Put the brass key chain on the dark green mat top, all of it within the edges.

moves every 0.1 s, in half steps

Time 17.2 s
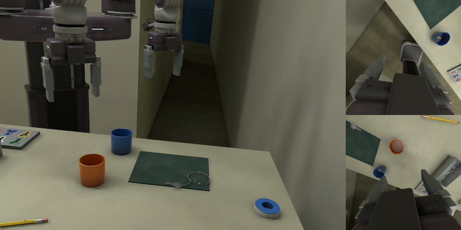C521 R444564421500600500417500445094e413452453 L493563488499600501417500445094e478441508

R499498502500500500460 L499498502
R503502506500502500460
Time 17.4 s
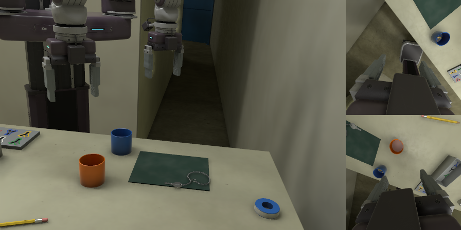C521 R444564421500600500416500445073e413452453 L493563488499600501417500445094e478441508

R510510515500502500460
R522524530500504500460
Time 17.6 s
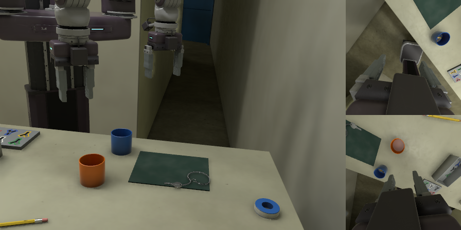C521 R446565423500600500416499446035e414453454 L493563488499600501417500445094e478441508

R536540547500506500460
R545552559500506500487
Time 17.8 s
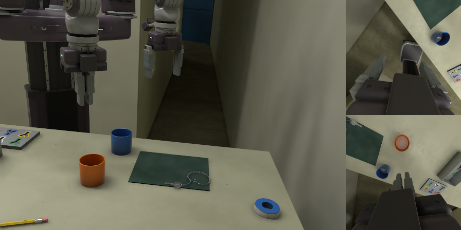C521 R449569427499600500415499447010e417456455 L493563488499600501417500445094e478441508

R548558563501506498500
R548560566501506498500
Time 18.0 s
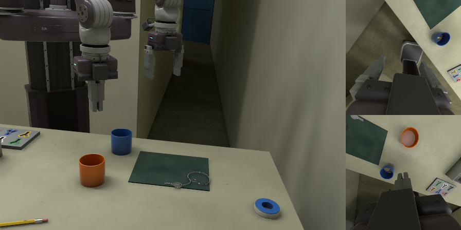C521 R456577435499600500413499450004e422460457 L493563488499600501417500445094e478441508

R549562564499506497500
R546558557499506497500
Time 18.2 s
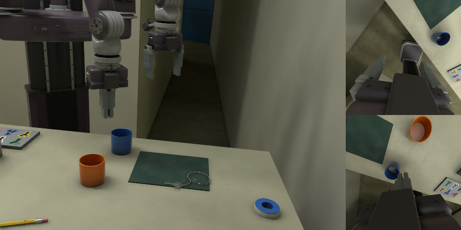C521 R461584442499600500412499452004e428466460 L493563488499600501417500445094e478441508

R538552551501508498500
R529542539501508498500
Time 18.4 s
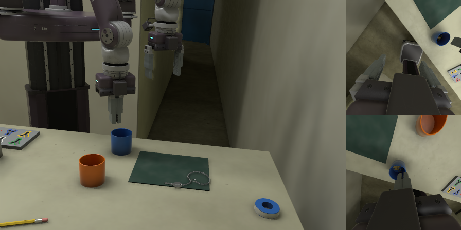C521 R465589446499600500411499454004e432471463 L493563488499600501417500445094e478441508

R518532526501506498500
R508518514
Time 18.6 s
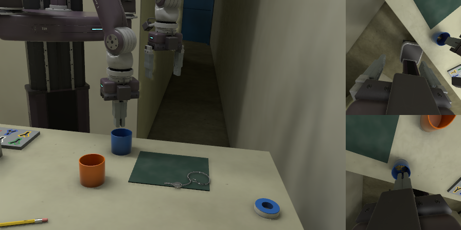C521 R467592449499600500410499456004e434474465 L493563488499600501417500445094e478441508

R503508506501502498500
R499504502
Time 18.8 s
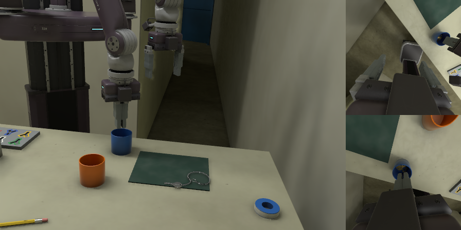C521 R467593449500600500410500457004e434475465 L493563488499600501417500445094e478441508

hold
hold
hold
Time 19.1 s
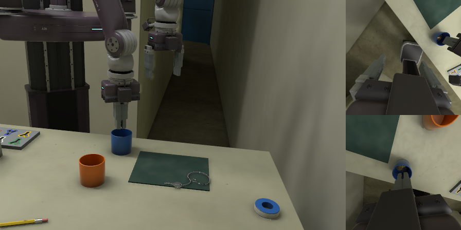C521 R467593449500600500410500457004e434476465 L493563488499600501417500445094e478441508

hold
R497496501
R495496502
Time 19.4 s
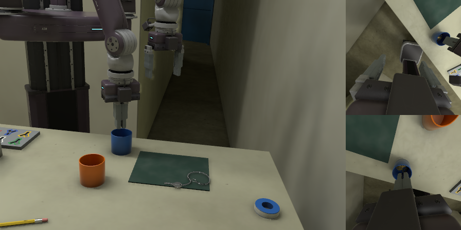C521 R467593449500600500410500457004e434476465 L493563488499600501417500445094e478441508

hold
hold
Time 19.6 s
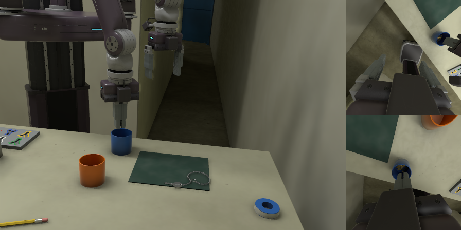C521 R467593449500600500410500457004e434475465 L493563488499600501417500445094e478441508

hold
R502498501
R505500503
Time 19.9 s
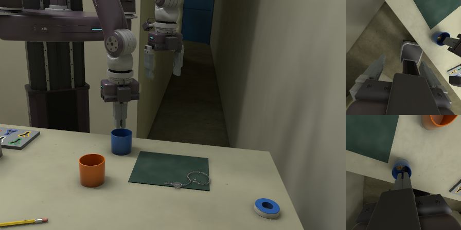C521 R467593449500600500410500457004e434475465 L493563488499600501417500445094e478441508

R504510505498500499500
R501524503
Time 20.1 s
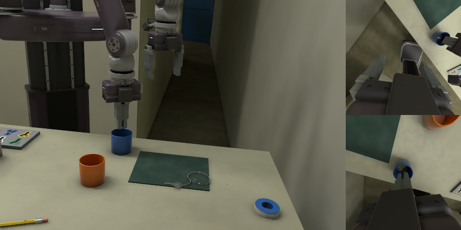C521 R468593449500600500410500457004e435476465 L493563488499600501417500445094e478441508

R499546502
R500562500
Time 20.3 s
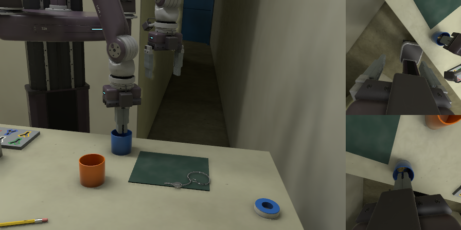C521 R468598450500600500410500457004e436480465 L493563488499600501417500445094e478441508

R497556501
R497540501500502500509
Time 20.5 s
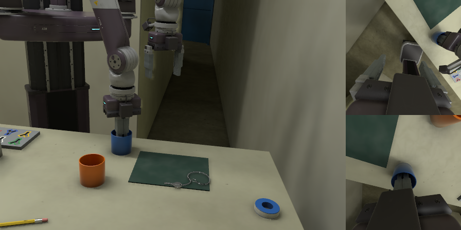C521 R468605449500600500410500457004e437486464 L493563488499600501417500445094e478441508

R497522501
R499510502499500497500
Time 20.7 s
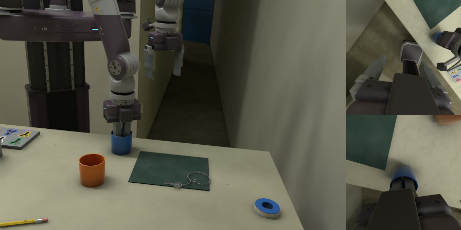C521 R468608449499600500410499457013e437489464 L493563488499600501417500445094e478441508

R499508502
R497510501
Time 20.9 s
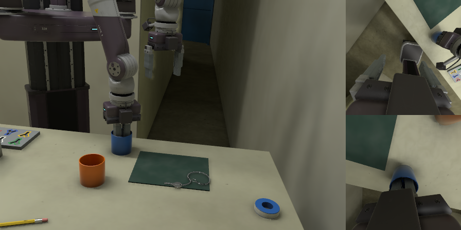C521 R468609450500600500410500457013e437490464 L493563488499600501417500445094e478441508

R498510499
R498508499
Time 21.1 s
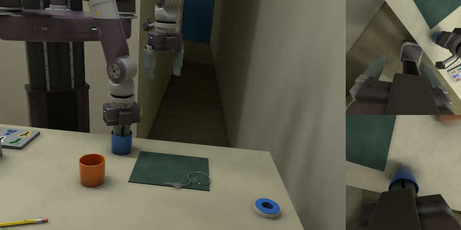C521 R468610450500600500410500457013e438491464 L493563488499600501417500445094e478441508

R497504501
hold
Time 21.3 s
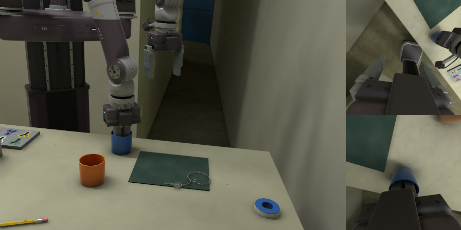C521 R468610449500600500410500457013e438491464 L493563488499600501417500445094e478441508

hold
R497506501
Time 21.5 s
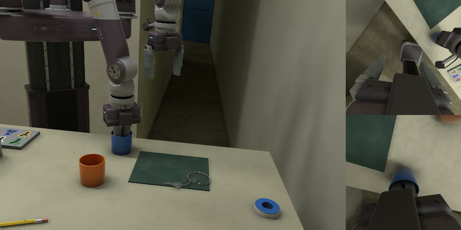C521 R468610449500600500410500457013e438491464 L493563488499600501417500445094e478441508

R497510501500500500497
R496508503500500500497
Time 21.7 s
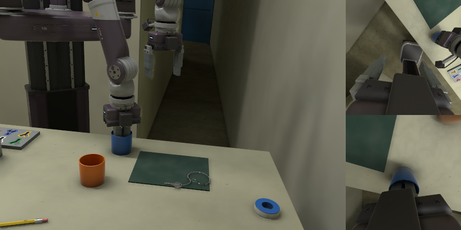C521 R468611449500600499410500457013e438492464 L493563488499600501417500445094e478441508

R496508503500500500497
hold
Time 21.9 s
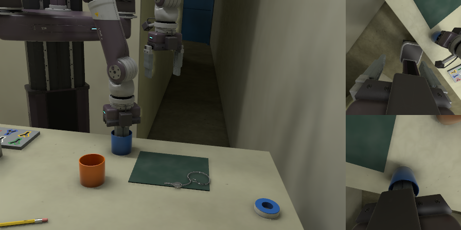C521 R468611449500600499410500457006e438492464 L493563488499600501417500445094e479441508

R499508502501500498497
hold
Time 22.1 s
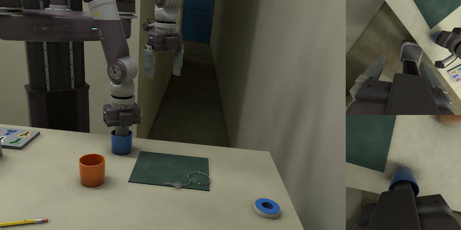C521 R468611449500600499410500457002e438492464 L493563488499600501417500445094e479441508

R496504503
R496486503
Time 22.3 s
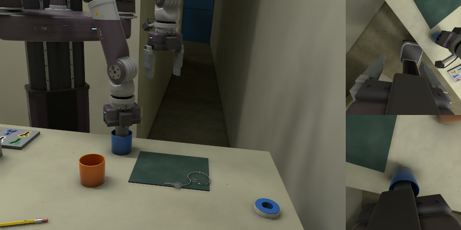C521 R468610449501600499410500457002e438492464 L493563488499600501417500445094e479441508

R496464503
R497434501500500500506
